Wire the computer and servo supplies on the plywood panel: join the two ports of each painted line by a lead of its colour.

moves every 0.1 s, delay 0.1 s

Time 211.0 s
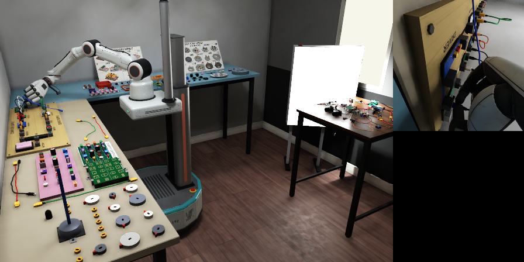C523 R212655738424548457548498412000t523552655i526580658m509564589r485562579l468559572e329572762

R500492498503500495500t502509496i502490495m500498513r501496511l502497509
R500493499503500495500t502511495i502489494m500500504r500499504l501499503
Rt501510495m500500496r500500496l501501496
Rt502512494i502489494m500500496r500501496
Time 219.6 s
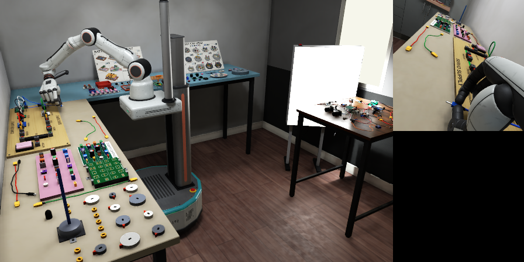C523 R273655728520596482523477405000t525553654i527577657m509564590r486560580l469560572e337550750

R486476510496499517500t501510495i501491495
R485481510496499518500t501509496i501492496
R485486511496498518500t501507497i501493497
R485488512495498518500t501508496i501493496
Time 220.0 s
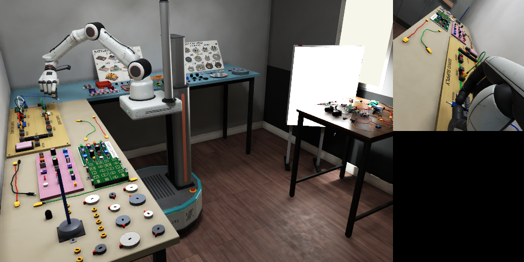C523 R264645732492596475532478408000t525553654i526577657m510564589r486561579l469560572e343544752

R484490512495499518500
R483490512496499519500
R483490511496499518500t501508497
R483492511496499518500
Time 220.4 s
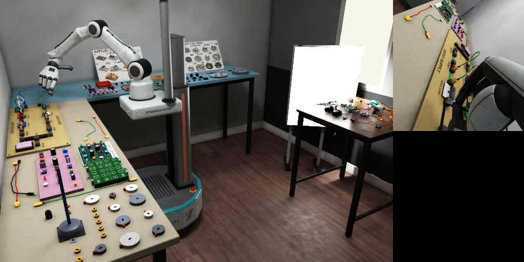C523 R256641737470590468539481410000t525553654i526577657m510564589r486561579l469560572e345542756

R483494511497499518500
R482494511497500519500
R482495511496500519500
R481497511496500519500t502508496
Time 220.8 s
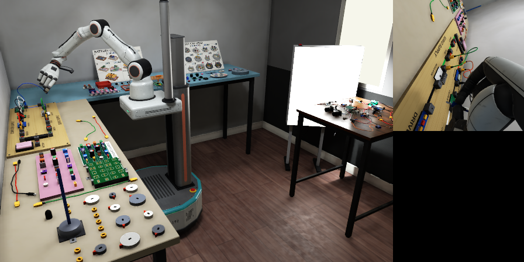C523 R246637741447576462544487411000t525553654i526577657m510564589r486561579l469560572e346542759

R480499510497500519500
R480501509497500519500
R480506509497500519500
R480512508497500519500
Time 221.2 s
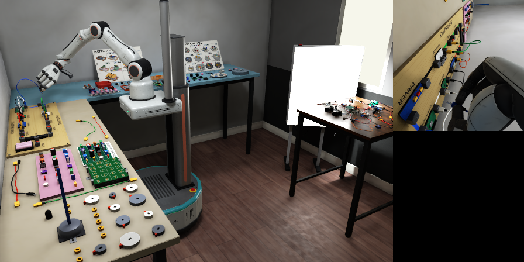C523 R234637746427554457548496412000t525553654i526577657m510564589r486561579l469560572e344548763

R486521506498500517500t502510495i502491495
R493527503498500513500t502512494i502489494
R498525501498500508500t502514493i503488493
R500519500499501504500t502515492i503486492
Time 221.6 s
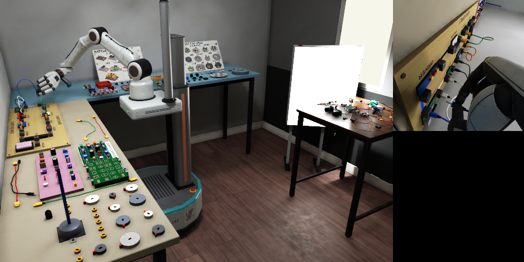C523 R229646747419538455549501413000t525553654i526577657m510564589r486561579l469560572e339557768

R502509499t502514493i502488493
Rt501509495i500491495m500501499
Rt501508496i500493496
Rt501507496
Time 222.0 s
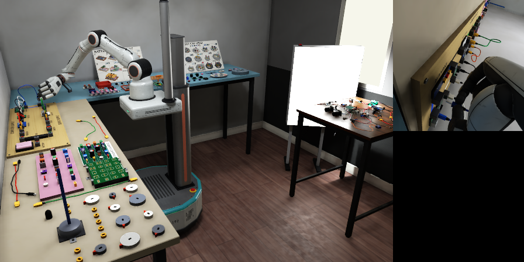C523 R229649747418536456548502412000t525553654i526577657m509564588r486561579l469560572e338558768

Rm500500501
hold
R501501500501499500500
R501503501
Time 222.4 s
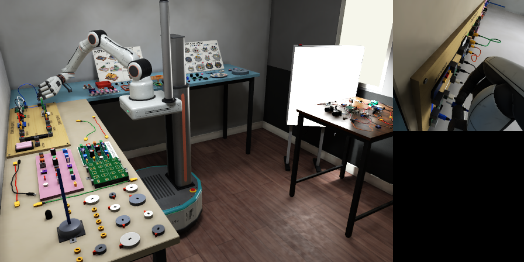C523 R229649747418536456548502412000t525553654i526577657m509564589r486561579l469560572e338558768

R502504500
R502503500
R501505500
R501507500
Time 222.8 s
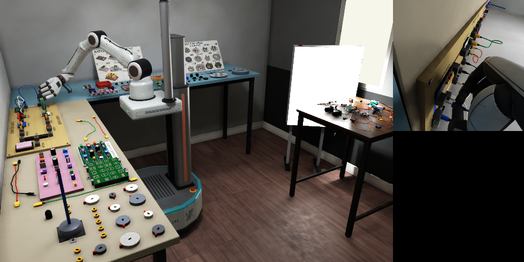C523 R229652748418536455549503413000t524553654i526577657m509564589r486561579l469560572e337560768

R502505499
Rt503509496i502492495
Rt503511495i502490494
Rt503513494i502488493
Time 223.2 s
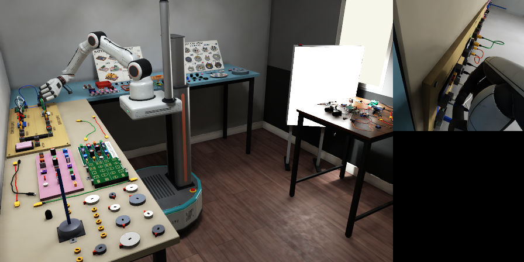C523 R229653747418536455549503413000t524553654i526577657m509564589r486561579l469560572e337561768

R501500500t503514493i502487492
R501500500t503511495i502490494
R501501500
R501503501t503513494i502488493
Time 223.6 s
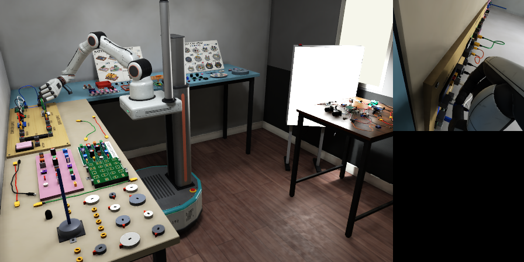C523 R229654748418536455549503413000t524553654i526578657m510564589r486561579l469560572e337561768

R501506501t503514493i503486492
R501507501t503516492i503485491
R501508501i504484490
R501508501501500500500t504516492
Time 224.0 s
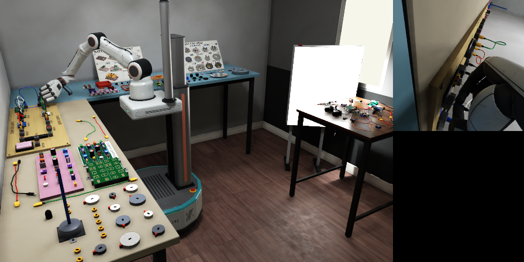C523 R229656748418536455549503413000t524554654i526578657m510564589r486561579l469560572e336563769

hold
hold
R501502500t503511494i503488493
R501501500t501503498i501496498
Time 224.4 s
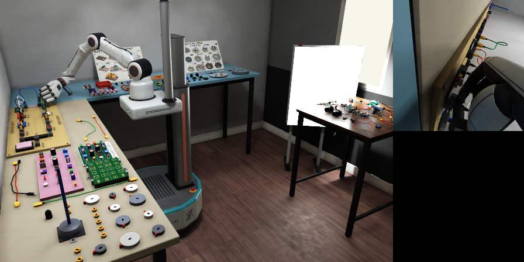C523 R229656748418537455549503413000t524554654i526578657m510564589r486561579l469560572e336562769

R501500500t500499500i500501500
R501501500t499498500i499501500
Rt499497500i499502500
Rt500497500i500502500
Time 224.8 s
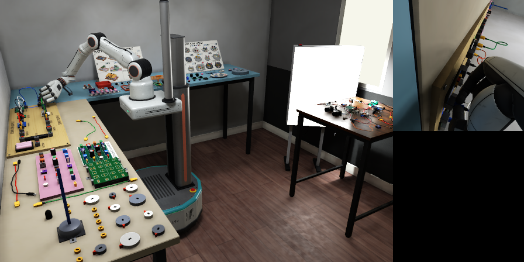C523 R229656748418537456549503413000t524552654i526580657m510564589r486561579l469560572e336562769

Rt500495500i499507500m500499503r500499502l500499502
Rt501497500i499507500m500498509r500498506l501498505
Ri499506500m500497511r500498505l502496506
R504499500i499504500m499499510r500498509l500499505
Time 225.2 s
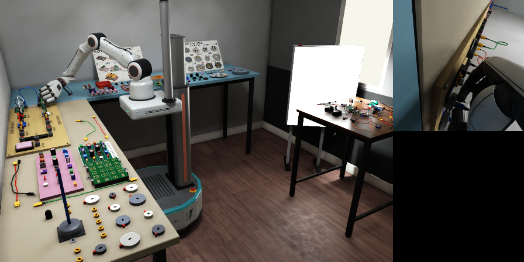C523 R229657748418537455549503413005t524548654i525588657m509561599r486558585l470556577e336563769

R511493504500500499500i500499500m499500503l500500505
R519487509501500498500m500500503r500499506l500500504
R527481514502502495500m500500503
R532478515503505491500i500498500r500500503l501500502
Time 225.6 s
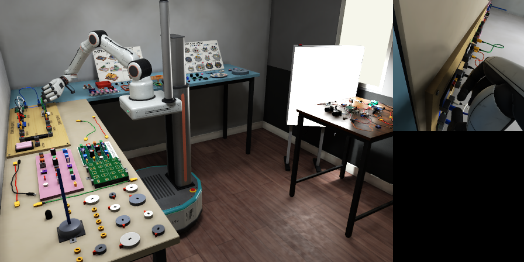C523 R236653752419540457548503412005t524548654i525587657m509561603r486557592l469556582e341555770

R536475516503507487500m500501503l501500502
R537477517502508485500
R538482518501509485500l500499501
R539485518501510485500l500499501
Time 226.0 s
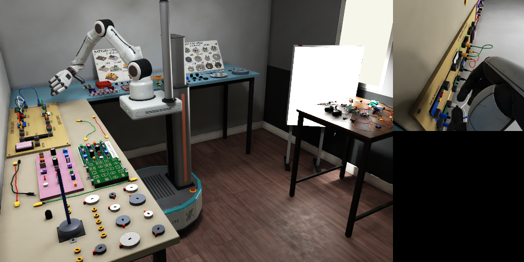C523 R255644762425560471534497406005t524548654i525586657m509562605r486557594l469556584e354539768

R539483518501510486500
R538480518501508488500
R535482517501505492500
R528487513501503496500
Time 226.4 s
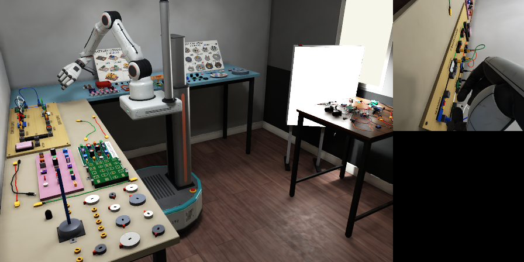C523 R269638770431570479523494403005t524548654i525586657m509562605r486557594l469555584e367529765

R515493507500501498500
R504497502
hold
hold
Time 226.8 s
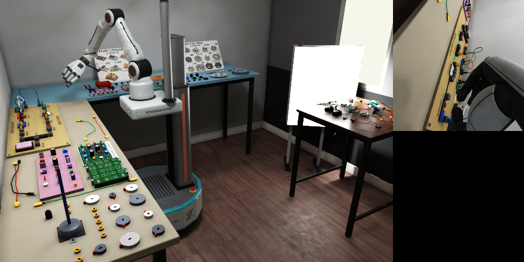C523 R273636772432571480522494403005t524548654i525586657m509562605r486557594l469555584e369527764

hold
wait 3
R500500500 B500501500
B500504500
B500510500
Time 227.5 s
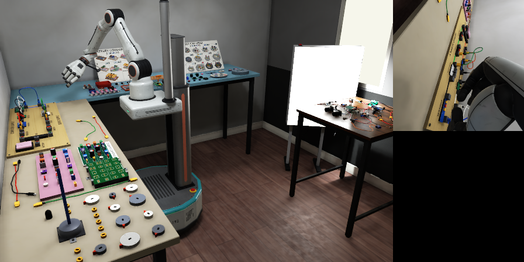C523 R273636771433571480522494403005t524548654i525586657m509562605r486557594l469555584e369527764

R501498498 B500517500
B499525500
B499531500
B499537500
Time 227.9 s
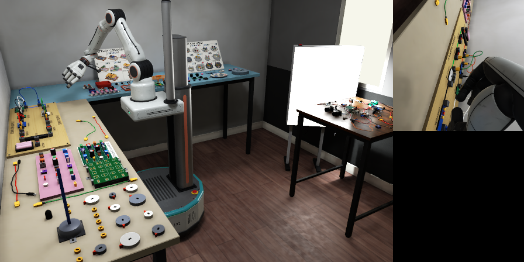C523 R279636761432571480522494403005t524548654i525586657m509562605r486557594l469555584e374527755

B499542500
B499548501
B499553501
B499557500
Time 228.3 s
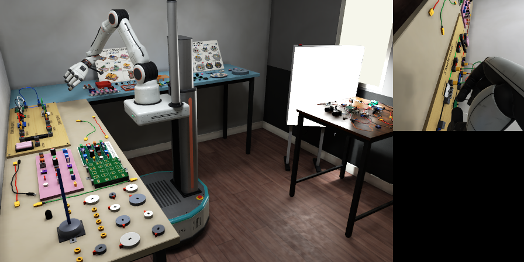C523 R287636744433571480523494403005t524548654i525586657m509562605r486557594l469555584e384527737

B499561500
B499564500
B498566500
B498569500
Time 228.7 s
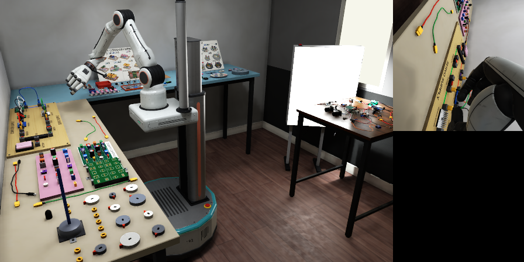C523 R301636720433571480522494403005t524548654i525586657m509562605r486557594l469555584e398527713

B498571501
B498571501
B498572500
B499571500
